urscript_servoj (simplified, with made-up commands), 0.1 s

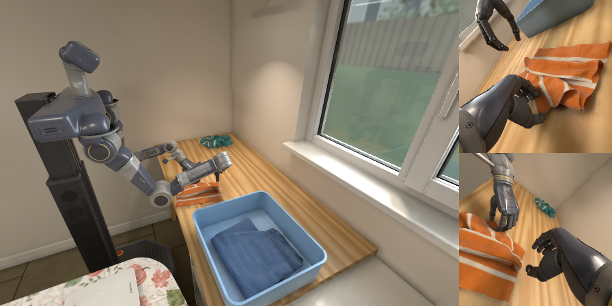R joints 10 37 1 74 49 -101 -71, 538 -141 912, 6 20 -98, 27 94 21, 38, tips 15 20 124, 21 73 126, 4 73 125, -12 74 122, -27 75 109. L joints -20 6 -1 100 18 -69 -27, 436 3 817, 6 -5 -100, -68 73 -8, 38, tips 15 -19 125, 21 -71 125, 4 -72 125, -12 -72 121, -27 -74 109. Torso joints 593. Base. Camera 208 -1024 1542, 37 81 -46, 91 -42 0
right: servoj([0.1783, 0.6513, 0.0213, 1.2968, 0.8618, -1.7590, -1.2323])
right: rq_move(154)
right: set_thumb([0.015, 0.020, 0.124])
right: set_index([0.021, 0.073, 0.126])
right: set_middle([0.004, 0.073, 0.125])
right: set_ring([-0.012, 0.074, 0.122])
right: set_little([-0.027, 0.075, 0.109])
left: servoj([-0.3464, 0.1082, -0.0111, 1.7446, 0.3188, -1.1978, -0.4757])
left: rq_move(155)
left: set_thumb([0.015, -0.019, 0.125])
left: set_index([0.021, -0.071, 0.125])
left: set_middle([0.004, -0.072, 0.125])
left: set_ring([-0.012, -0.072, 0.121])
left: set_little([-0.027, -0.074, 0.109])
set_torso([0.593])
set_base([0.000, 0.000, 0.0000])

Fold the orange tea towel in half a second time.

right: servoj([0.1784, 0.6520, 0.0215, 1.2981, 0.8622, -1.7603, -1.2310])
right: rq_move(153)
right: set_index([0.021, 0.074, 0.125])
right: set_ring([-0.013, 0.073, 0.122])
right: set_little([-0.027, 0.076, 0.109])
left: servoj([-0.3551, 0.1397, -0.0196, 1.7160, 0.2874, -1.2383, -0.4484])
left: rq_move(166)
left: set_thumb([0.015, -0.023, 0.124])
left: set_little([-0.027, -0.075, 0.109])
set_base([0.000, 0.000, -0.0001])
